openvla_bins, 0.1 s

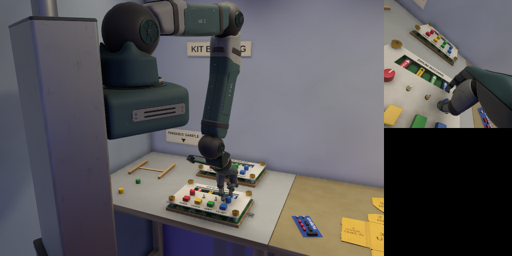R 119 227 1058, 1 97 26, 64 -21 74, 16, tips 15 25 124, 15 70 125, 6 43 74. Base. Camera 550, -1 -97 -26

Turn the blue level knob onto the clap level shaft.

130 129 124 128 130 128 45 128 128 128 128 128 128 128 128 128 128 128 128
